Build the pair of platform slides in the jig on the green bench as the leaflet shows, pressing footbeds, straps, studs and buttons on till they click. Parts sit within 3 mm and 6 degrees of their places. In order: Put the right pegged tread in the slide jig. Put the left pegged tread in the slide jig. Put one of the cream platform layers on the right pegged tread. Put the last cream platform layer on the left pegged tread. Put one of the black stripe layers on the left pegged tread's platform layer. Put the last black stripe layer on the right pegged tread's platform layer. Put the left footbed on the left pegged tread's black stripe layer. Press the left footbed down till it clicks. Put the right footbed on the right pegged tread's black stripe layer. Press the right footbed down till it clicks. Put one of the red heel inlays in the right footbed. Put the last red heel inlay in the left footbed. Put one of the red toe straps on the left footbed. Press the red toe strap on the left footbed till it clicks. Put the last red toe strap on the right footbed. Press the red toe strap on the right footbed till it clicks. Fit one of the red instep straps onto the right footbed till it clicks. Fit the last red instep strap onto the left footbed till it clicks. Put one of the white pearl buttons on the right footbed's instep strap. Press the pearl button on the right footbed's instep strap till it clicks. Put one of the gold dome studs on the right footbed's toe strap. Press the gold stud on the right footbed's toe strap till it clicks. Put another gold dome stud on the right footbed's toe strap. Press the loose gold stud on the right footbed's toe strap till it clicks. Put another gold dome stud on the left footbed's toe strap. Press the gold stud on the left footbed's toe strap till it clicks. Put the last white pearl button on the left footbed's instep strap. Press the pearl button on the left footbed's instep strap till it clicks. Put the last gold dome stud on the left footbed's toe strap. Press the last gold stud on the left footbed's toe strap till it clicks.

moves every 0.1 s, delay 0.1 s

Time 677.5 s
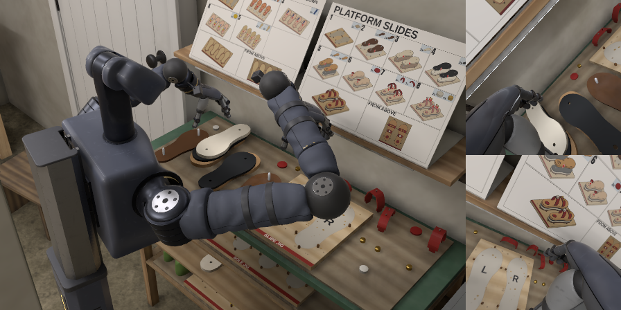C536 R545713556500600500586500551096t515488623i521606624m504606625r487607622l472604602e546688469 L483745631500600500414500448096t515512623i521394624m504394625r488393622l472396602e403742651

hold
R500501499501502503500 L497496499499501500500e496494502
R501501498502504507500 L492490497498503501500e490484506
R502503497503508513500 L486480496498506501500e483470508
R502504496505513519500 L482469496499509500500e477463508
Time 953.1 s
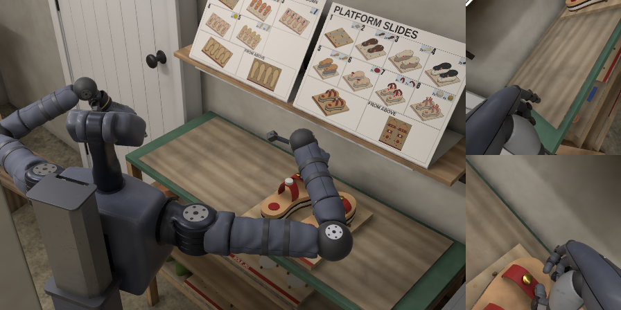C536 R556772591500600500550501587010t519529610i518563608m507543574r490540566l479539560e558744493 L412768640500600500404500471072t515512623i515395623m506457574r490459566l478461560e318749612

Rt500500499
Rt499502497
hold
Rt499502498
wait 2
R497493501501500499500
R493486503502500498500t500495500i500504500
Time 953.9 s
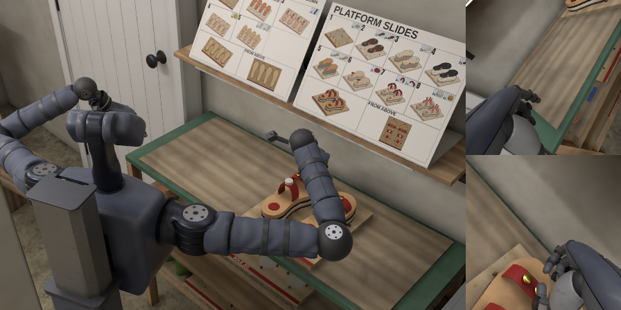C536 R556772591500600500550500587007t518531607i518563608m507543574r490540566l479539560e558744493 L412768640500600500404500471072t515512623i515395623m506457574r490459566l478461560e318749612

R483482508503500497500t499487501i499513500
R474482512504499497500t497483506i497520509e501493515
R468483514502498499500t497483508
R463484512499497501500
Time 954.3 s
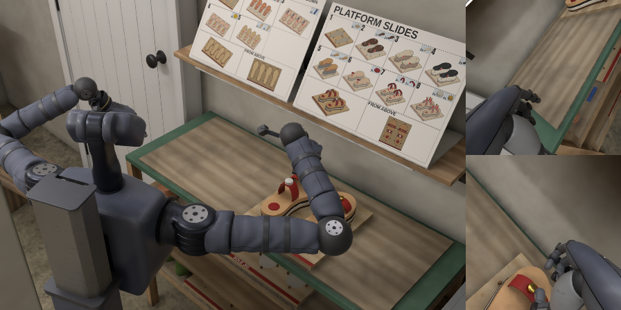C536 R548765595504600505549494587029t516518610i516579613m507543574r490540566l479539560e559742500 L412768640500600500404500471072t515512623i515395623m506457574r490459566l478461560e318749612

R454488509498496501500t498494503
R446490506498496501500t499498501
R441491504498497501500t500499501
R441491504498497502500e494486540
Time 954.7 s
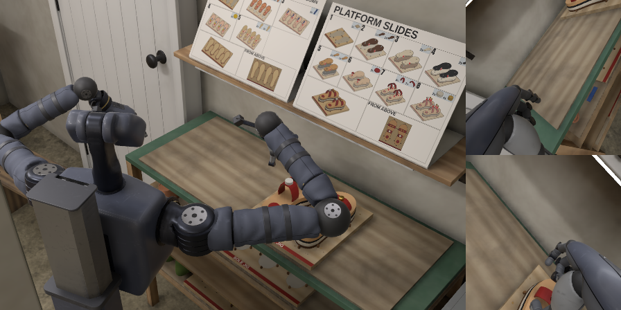C536 R527759599502600502544497590040t514509615i515584617m507543574r490540566l479539560e558738515 L412768640500600500404500471072t515512623i515395623m506457574r490459566l478461560e318749612

R447492504499496502500t501500500e491484537
R455494503499497501500
R467496501499498501500
R478497501499498501500
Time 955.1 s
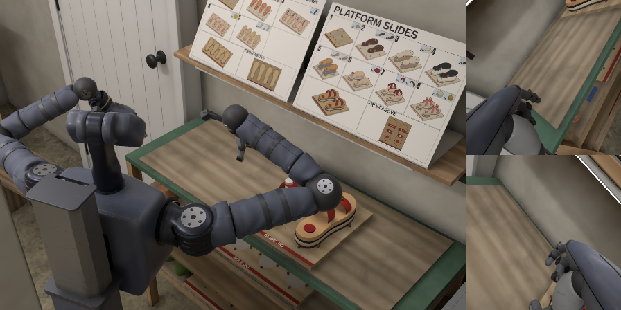C536 R505756601501600501540499591040t515509615i515584617m507543574r490540566l479539560e555732530 L412768640500600500404500471072t515512623i515395623m506457574r490459566l478461560e318749612

R489499501
hold
hold
hold
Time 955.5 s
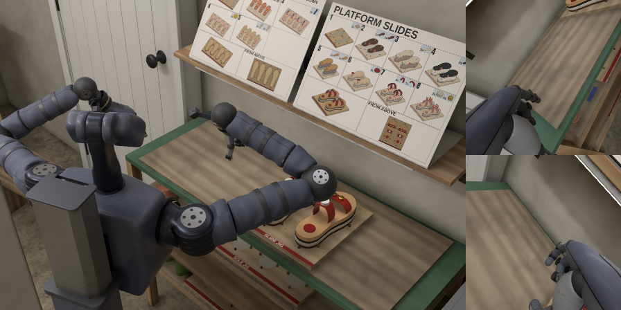C536 R501756601500600500539500592040t515509615i515584617m507543574r490540566l479539560e554732532 L412768640500600500404500471072t515512623i515395623m506457574r490459566l478461560e318749612

hold
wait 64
R502499497500504500500
R504499493500509500500
R506500488500514500500
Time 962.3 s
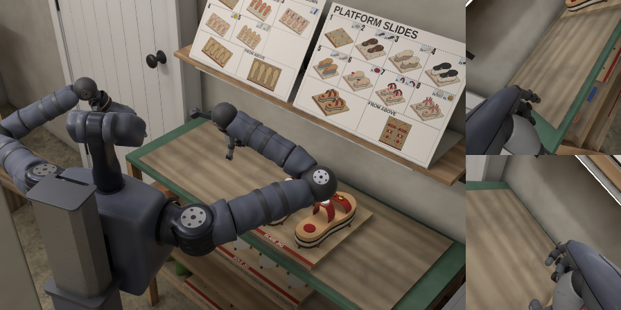C536 R502756600500600500543500590040t515509615i515584617m507543574r490540566l479539560e554731532 L412768640500600500404500471072t515512623i515395623m506457574r490459566l478461560e318749612

R507500484500518500500e499487495
R509500480500523500500e498477490
R512499477500528500500e496470487
R512499475499529500500e493468487
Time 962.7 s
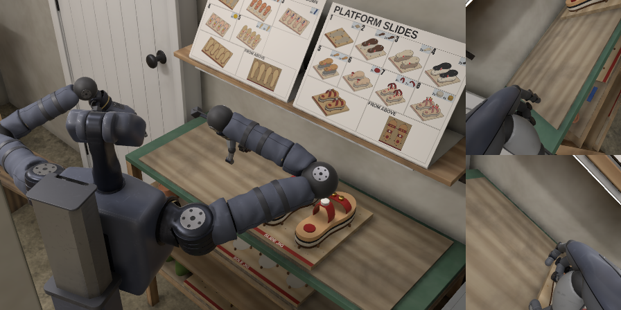C536 R505756593499600501568500573040t515509615i515584617m507543574r490540566l479539560e553723528 L412768640500600500404500471072t515512623i515395623m506457574r490459566l478461560e318749612

R512499476499528500500e492469487
R510500479499525499500e493473488
R509500483499521499500e492477490
R506500488500515500500e494484492
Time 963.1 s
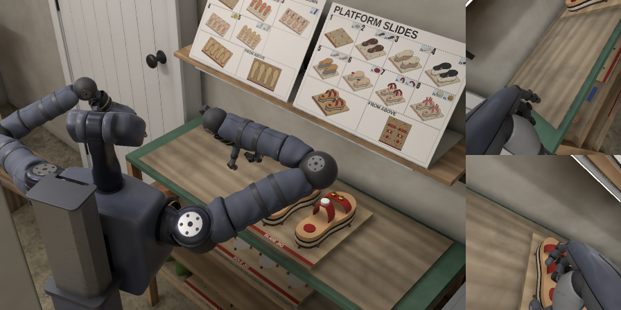C536 R510756583500600500591500541040t515509615i515584617m507543574r490540566l479539560e550711522 L412768640500600500404500471072t515512623i515395623m506457574r490459566l478461560e318749612

R504499492500510500500e497490495
R502500495e498495498
hold
R500500500
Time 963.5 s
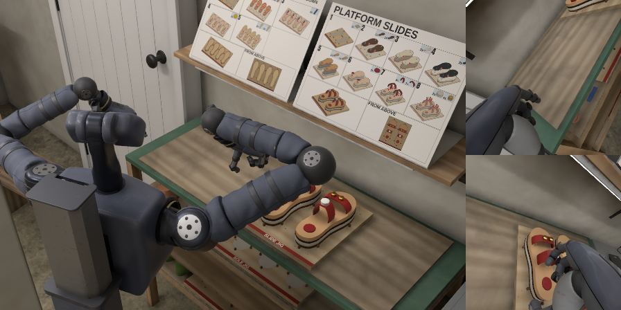C536 R512756580500600500596500529040t515509615i515584617m507543574r490540566l479539560e549709521 L412768640500600500404500471072t515512623i515395623m506457574r490459566l478461560e318749612

R500499500500500500500
hold
R500500500
hold
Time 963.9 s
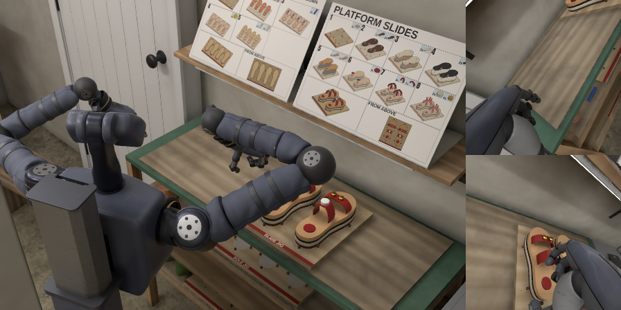C536 R512756580500600500596500529040t515509615i515584617m507543574r490540566l479539560e549709521 L412768640500600500404500471072t515512623i515395623m506457574r490459566l478461560e318749612

hold
hold
hold
hold
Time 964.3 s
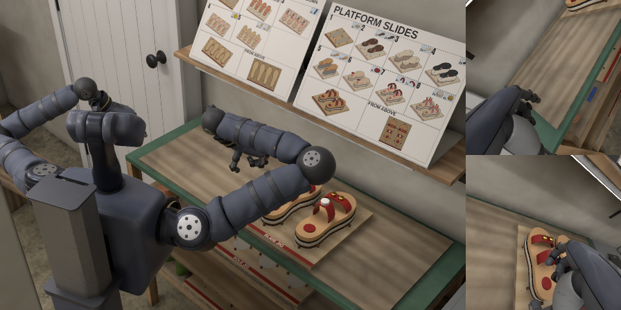C536 R512756580500600500596500529040t515509615i515584617m507543574r490540566l479539560e549709521 L412768640500600500404500471072t515512623i515395623m506457574r490459566l478461560e318749612

done
